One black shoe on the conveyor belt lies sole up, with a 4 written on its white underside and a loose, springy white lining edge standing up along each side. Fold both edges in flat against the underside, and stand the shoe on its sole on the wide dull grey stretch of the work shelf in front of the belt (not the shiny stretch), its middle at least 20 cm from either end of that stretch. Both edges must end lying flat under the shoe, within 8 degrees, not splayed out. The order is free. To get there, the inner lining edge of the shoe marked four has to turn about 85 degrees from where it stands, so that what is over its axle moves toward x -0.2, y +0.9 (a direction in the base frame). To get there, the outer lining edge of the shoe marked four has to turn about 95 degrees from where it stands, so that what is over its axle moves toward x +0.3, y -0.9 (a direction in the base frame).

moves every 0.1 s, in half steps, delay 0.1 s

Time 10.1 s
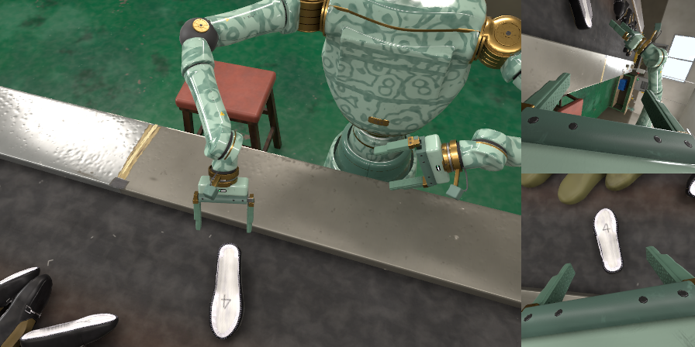C555 R466767399493587451400496508110e456700494 L558734414410541513461409516110e676731421

Re493520503 Le499510497
hold
L500500504
hold
L500502500
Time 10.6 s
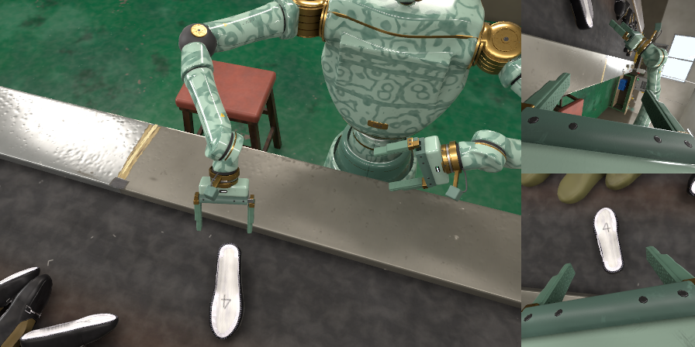C555 R467767399493587451400496508110e455705495 L558734415410541513461409516110e676733420

R500504500
R498526496507500497500
R495556490515500495500
R494578487515500495500
R495584490512502496500
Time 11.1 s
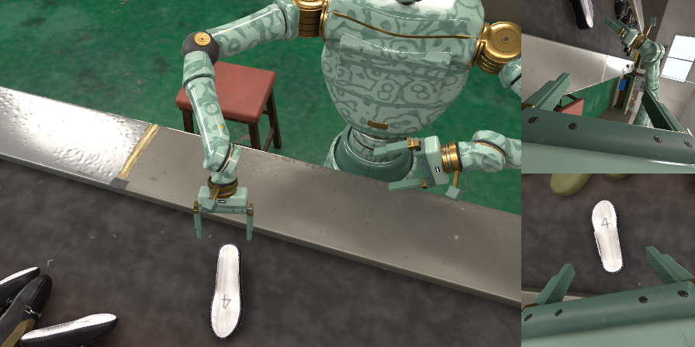C555 R466776397495590457400498508110e457708491 L558735414410541513461409516110e676734420

R496574495509500497500
R498558496507500497500
R498534499
R500510500
hold
